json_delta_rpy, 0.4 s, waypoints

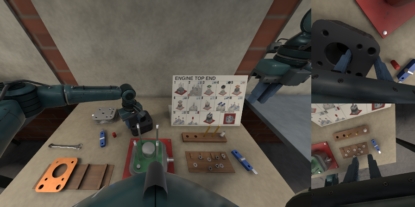R 377 -332 316, 1 0 -100, -1 -100 0, 23. L 477 123 60, -2 0 -100, -59 81 1, 53. Base. Head 0 41. Camera 113 0 527, 75 0 -66, 0 -100 0

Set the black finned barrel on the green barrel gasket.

{"right": {"position": {"x": 0.1, "y": 0.0, "z": 0.4}}, "left": {"position": {"x": -10.6, "y": -6.2, "z": 0.1}, "rotation": {"roll": 1.5, "pitch": -0.1, "yaw": 18.3}, "grip": 0.38}, "base": {"forward": -0.1, "left": 0.1, "turn_left": 0.0}}
